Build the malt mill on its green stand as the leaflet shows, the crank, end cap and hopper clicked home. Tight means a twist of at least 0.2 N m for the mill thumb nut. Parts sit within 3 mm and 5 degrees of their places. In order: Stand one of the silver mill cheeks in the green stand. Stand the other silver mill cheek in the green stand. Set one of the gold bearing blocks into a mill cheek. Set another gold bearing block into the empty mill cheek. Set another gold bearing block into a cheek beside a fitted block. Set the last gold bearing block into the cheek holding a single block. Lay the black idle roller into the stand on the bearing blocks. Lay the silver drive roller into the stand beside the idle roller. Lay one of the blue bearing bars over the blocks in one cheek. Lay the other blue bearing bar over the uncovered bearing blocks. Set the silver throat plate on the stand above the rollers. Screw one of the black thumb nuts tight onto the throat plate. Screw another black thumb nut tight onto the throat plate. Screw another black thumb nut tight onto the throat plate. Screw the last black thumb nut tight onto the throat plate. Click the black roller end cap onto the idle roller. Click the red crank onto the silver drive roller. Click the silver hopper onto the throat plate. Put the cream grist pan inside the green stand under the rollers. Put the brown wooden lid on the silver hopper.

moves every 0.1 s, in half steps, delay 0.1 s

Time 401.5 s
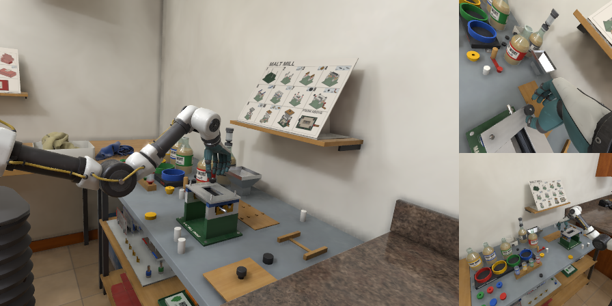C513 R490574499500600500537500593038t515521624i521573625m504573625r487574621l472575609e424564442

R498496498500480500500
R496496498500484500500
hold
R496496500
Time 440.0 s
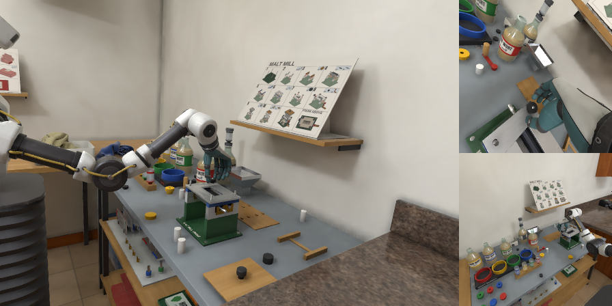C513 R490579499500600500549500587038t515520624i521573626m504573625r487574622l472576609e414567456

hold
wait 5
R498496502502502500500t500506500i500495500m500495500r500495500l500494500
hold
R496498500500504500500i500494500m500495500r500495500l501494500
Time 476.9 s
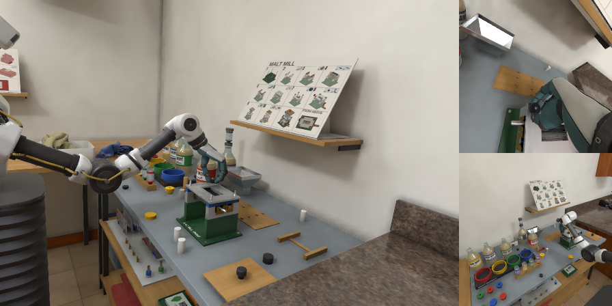C513 R490579500500600501598500521017t507530623i516562625m504562625r488556622l472558610e405573468

R496496500500498500500
Rt517540479m500487494
R496496498
hold
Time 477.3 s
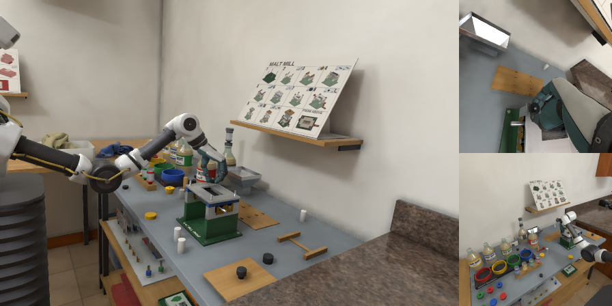C513 R490579500500600501598500521017t508531623i516563625m504562625r488556622l472558610e405573467

hold
Rt513531488i503478492m501491497
R498496500500500500500t505511497i502493498m501497499
Rt500499500i499501500m500501500r500501500l500501500
Rt499497500i497503500m500503500r500504500l500504500
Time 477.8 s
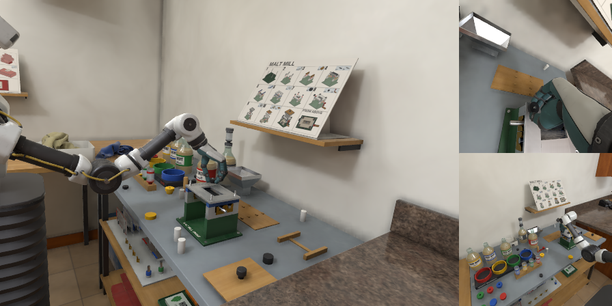C513 R491579499500600501598500522019t509530623i518564626m503562625r488556622l472559610e405573467

R496496502t500496500i498505500m499505500r500506500l500506500
Rt504489500i501511499m500513500r500513500l500513500
Rt506490500i503509499m501509500l500510500
R496496500500506500500t505496501i504503500m501504500r500509500l500509499
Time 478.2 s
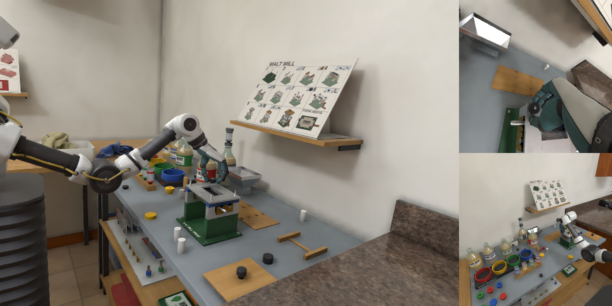C513 R490579499500600501598500522034t511522624i517572625m503571625r488566622l472568610e405573467

R498492498498528500500t503489501i503511500m501511500r500513500l500516499
R498490496496552500500r500513500l500514500
R498490496498568500500r500512500
R496494498498572500500l500504500
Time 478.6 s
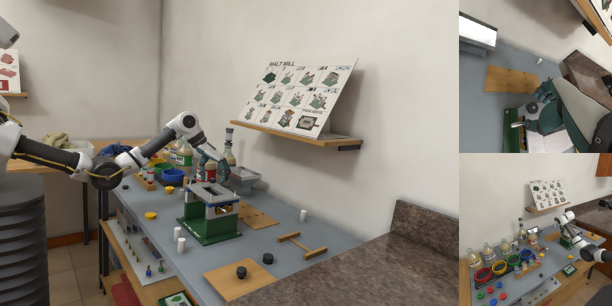C513 R491578499500600500600500492058t515510625i521584625m504583625r488582622l472586609e403570472

R498494500498572498500l500501500
R498496500498572498500
R496496500500570500500
R496496500500566500500
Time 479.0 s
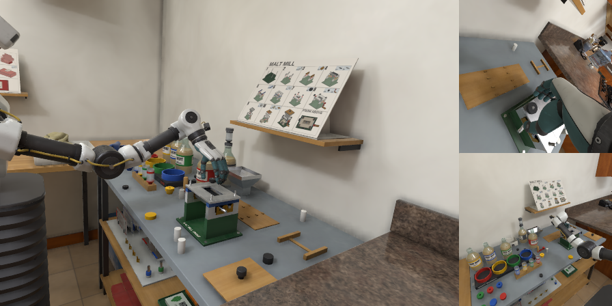C513 R491578499500600500588500452060t515509625i521584625m504584625r488585622l472587609e403564476

R496496500500544500500
R496496500
hold
hold
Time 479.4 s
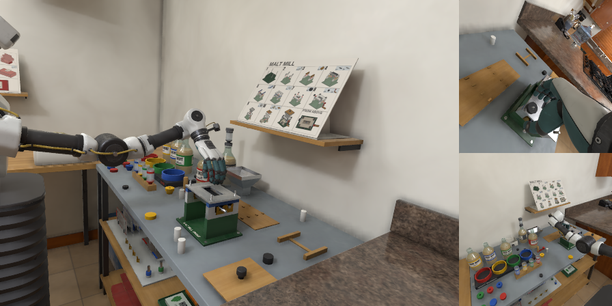C513 R491578499500600500572500431060t515509625i521584625m504584625r488585622l472587609e405554479

hold
Rt500498500i501503501m500502500r500499500
Rt500491501i501510502m501507501r500484495l501495501
Rt500484500i502516500m501515501r501462478l504471495
Rt500482498i502514499m502518500r502460458l507452473
Rt500487497i502511497m502515499r502473456l506460454
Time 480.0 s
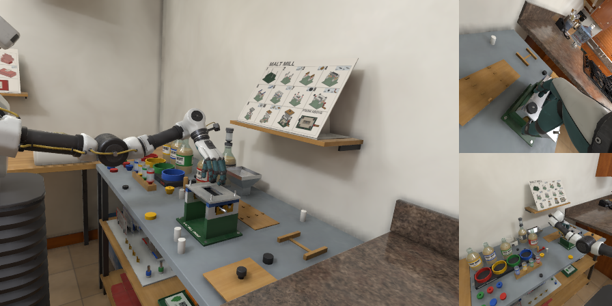C513 R491578499500600500573500431090t515494625i523600626m505598626r488549600l476556604e405554479

Rr502491470l502483457
Rl500500477
Rm500501500l500501493
Rr500501495l500500497
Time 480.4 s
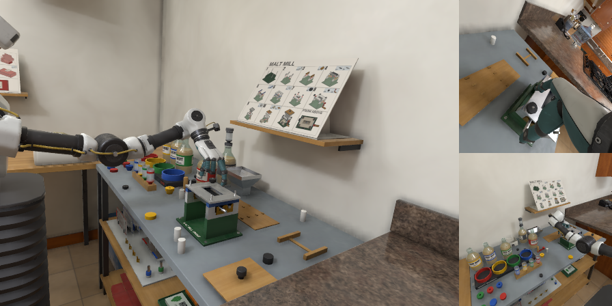C513 R491578499500600500573500431096t515488623i523602626m507606625r490540570l479539562e405554479

Rt500513502i500496500m500493500
Rt500518502i500491500m500488500l500500499
Rt500517501m500488500r500500499
Rt500512500m500488500
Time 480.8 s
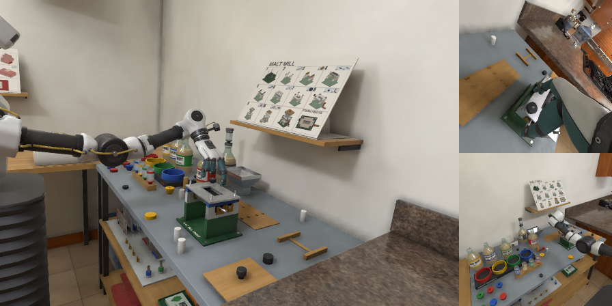C513 R491578499500600500573500431080t515501625i523594627m506597625r490541566l478539560e405554479

Rt500513500i500494499m500488500
Rt500516500i500491499m500488500
Ri500490500m500488500
Rt500503500i500489500m500488500
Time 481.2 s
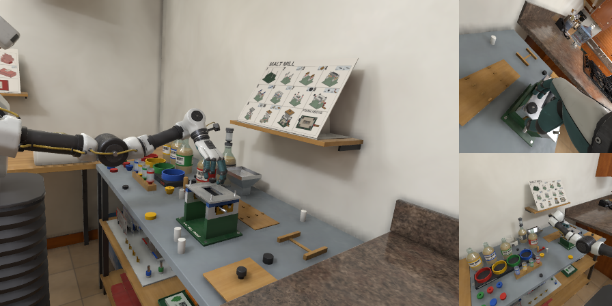C513 R491578499500600500573500431052t515518624i523585625m506583625r490541566l478539560e405554479

Rt500501500i500488500m500493500
Rt500501500i500494500m500495500
Ri500495500m500497500
Rt501504499m500496499l500500499
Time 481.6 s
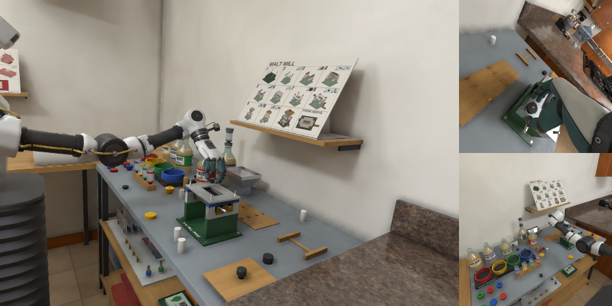C513 R491578499500600500573500431038t515521624i523574625m506573625r490541566l478539560e405554479

Rt501515497i500492499m500492498r500500498l501501498
Rt501506499i500496499m500497499r500500499l500500499
Rt500497501i501500500m500502501r500500501l500500501
Rt499493501
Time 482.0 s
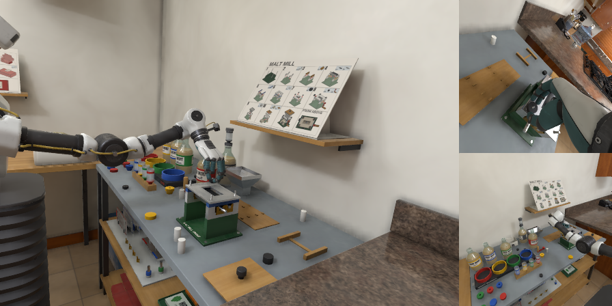C513 R490578499500600500573500431027t516527624i523569625m506568624r490540565l479539559e405554479

Ri500503501
Rt500498500
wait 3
R496498500500500498500
R496500498
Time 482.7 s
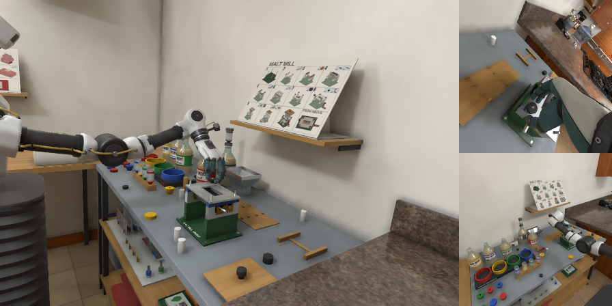C513 R491578499500600500573500431035t515522624i524572626m506571625r490541566l478539560e405554479

hold
hold
R498498500
hold
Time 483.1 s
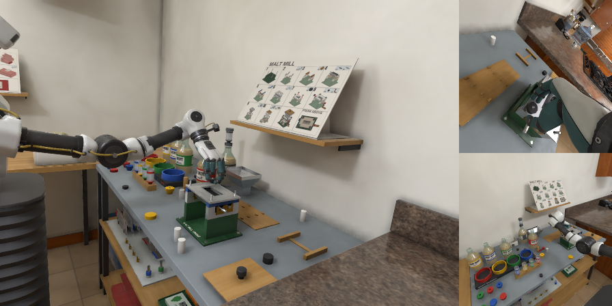C513 R491578498500600500573500431035t515522624i524572626m506571625r490541566l478539560e405555478

hold
Rt500501500i500497500m500499500
R496494500500498500500t500505500i500494500m500495500
R494494500500496500500i500493500
Rt500504500i500493500m500495500
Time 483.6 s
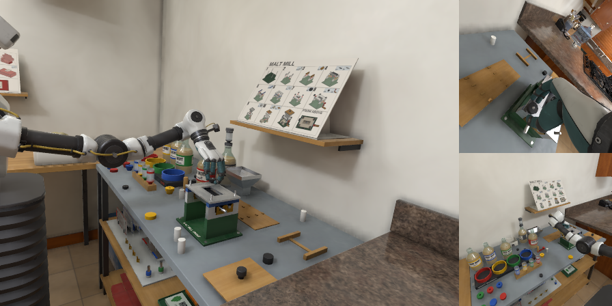C513 R491579498500600500573500432032t515523624i524569626m506570625r490541566l478539560e405555478

R496496500500496500500t500504500i500493500m500495500
Rt500504500i500493499m500495500
R496496500500496500500t500499500i500499499m500495500
R496496500500486500500m500494500
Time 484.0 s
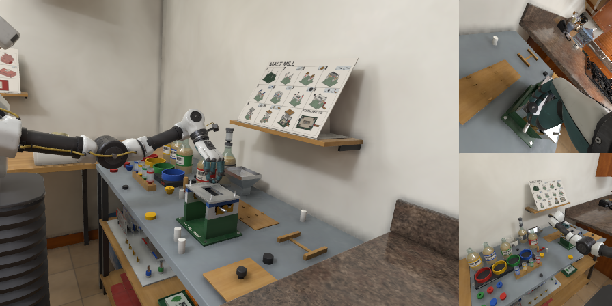C513 R491578498500600500575500434021t515526625i524562626m506563626r490541566l478539560e405556478

R496496500500474500500t500510498i499493498m500496498r500500499l501500499
R496498500500466500500t502526492i498484495m499489494r500500497l501500498
R496496500500462500500t503533488i497481494m499486492l501500497
R496496502500460500500r500500497
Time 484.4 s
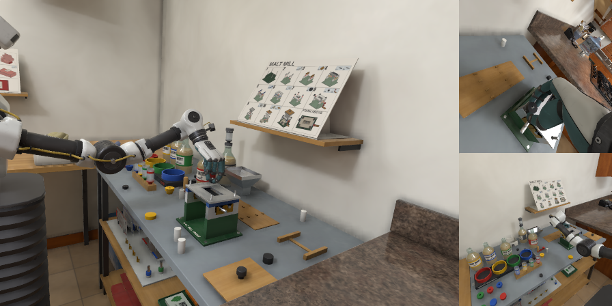C513 R491578498500600500583500445019t516528624i524562626m506561625r490541565l479539559e404561477

R496496502500458498500t502532486i496479492m499486493r500500497l501500497
R496496502502458498500t502536484i496477491m499485493
R496496502500458500500t501539481i495474489m499484492r500500497l500500498
R498496504500458500500t500540480i495473488r500500497l500500498
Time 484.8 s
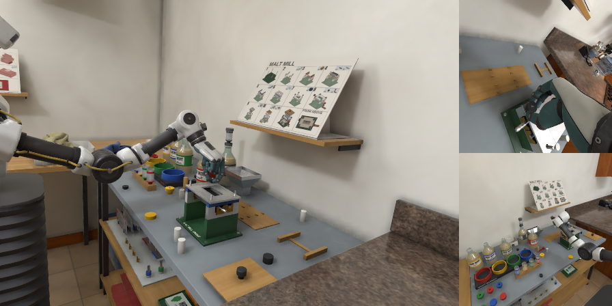C513 R490578498501600500595499470016t519530624i525563626m505558624r490540562l480539556e403567474

R498496504500458500500i493473488l500500498
R498496500500458500500t498535483i491478490m503486492r499501497l500501498
R498496500500460500500t499538480i494474488m503484491l500501498
R498496500500460500500t497538481
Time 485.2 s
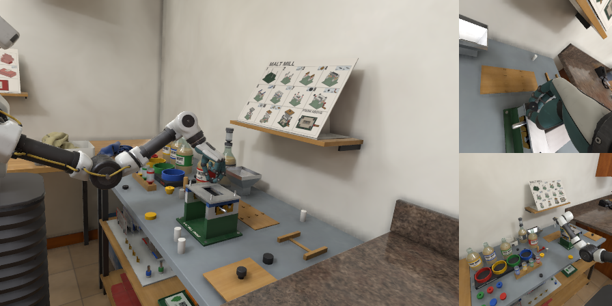C513 R490579498500600500600500497013t521532623i525562626m503557624r490540559l479539553e403571471

R496494504500458500500t494538481i494472487m501486492r500501498l500501499
R496494502500458500500t493537481
R496494504500458500500
R496494506502458500500t488536481i495469486r500502499l500501499
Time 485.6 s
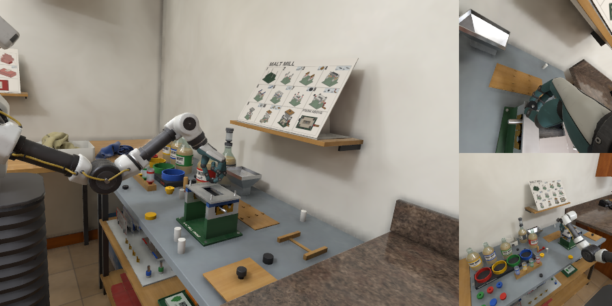C513 R491579498500600500596500527011t527533623i524564627m504555624r490542556l478541551e406573466

R494494506502458502500t485536481m501490493
R494494508500466502500
R492492508500476502500t482535481m501492494
R490492509500482500500t481535481i494469485m501494495
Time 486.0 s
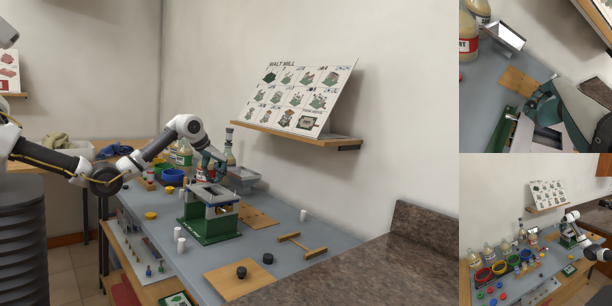C513 R491579497500600500587500549009t531534622i525564627m505552623r490543556l478542551e408573462

R490492509502484500500
R491492511502482502500m500495496
R491492511500482502500
R491492511500482502500
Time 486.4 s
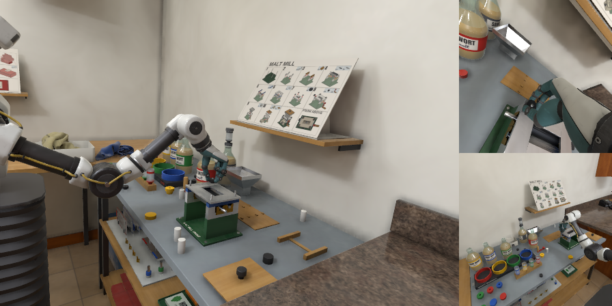C513 R491579497501600500582499557008t531535622i524564626m505551623r490543556l478542551e409573461

R490492509500482502500
R490492509502482502500
R490494509500482502500
R490494509500484502500
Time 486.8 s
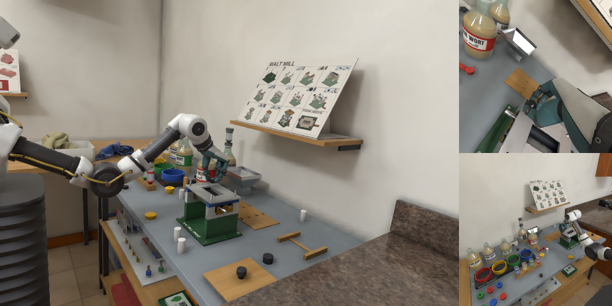C513 R491579497501600500577499563008t531535622i524564626m505551623r490543556l478542551e409572460

R490494509500482502500
R490494509500472502500t481534482m501494495
R490494509500462504500
R488494509500456504500
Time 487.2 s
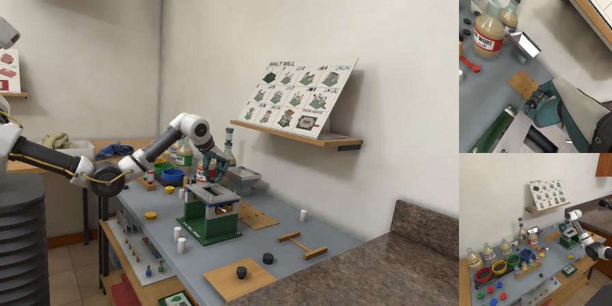C513 R491579497501600500567499574008t531535622i524564626m505552623r490543556l478542551e412570457

R488494509500456502500
R486494509500456502500
R486494509500456502500
R486494507500454504500
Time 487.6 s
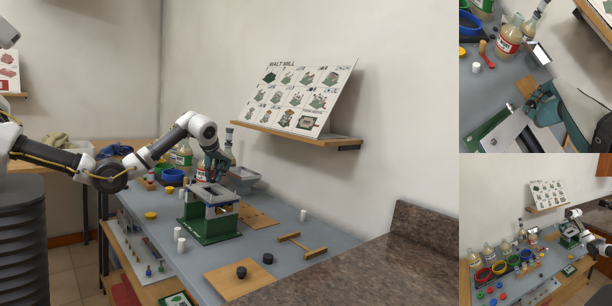C513 R492579498501600500545499589009t530535622i525564626m505553623r490543556l478542551e415565455

R486494507500456504500i494470486
R488494505500458502500t486536481i493472488m501488493
R494496502500460500500t493537481i494476490m500482491
R498496502500474500500t501536482i494483492m499478489
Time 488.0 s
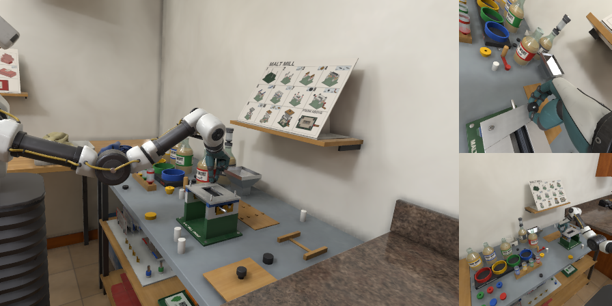C513 R490579499500600500520500598013t507532623i526557625m506563626r490543556l478542551e417560455

R502494500t511533486m498477489
Rt522536484i498484492m502478489
hold
Rt522539482i495485493m495474487
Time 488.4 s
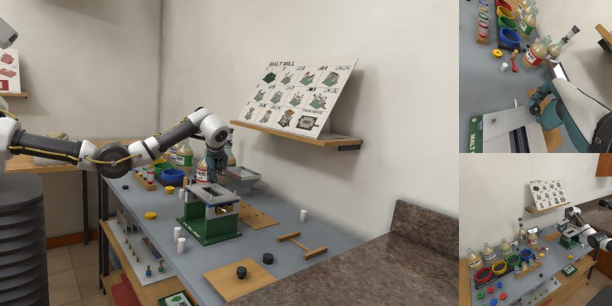C513 R489579499500600501509499600007t498535620i526550623m511563625r490543556l478542551e418555455

R500492500498500500500
hold
Ri496479490m500474487
hold
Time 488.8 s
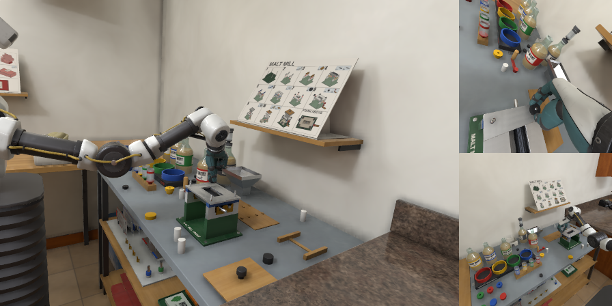C513 R489579499499600500508500600012t499532622i521555625m503563626r490543556l478542551e418555455

R500498500500500500500m502476488
hold
hold
Rt516542479i494481490
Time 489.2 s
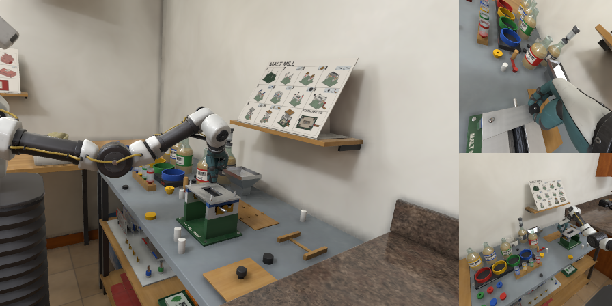C513 R489579499500600501507499600011t502532622i525554625m503562626r490543556l478542551e418555455

R496496500500500500500
hold
hold
Rt515541480m502476488
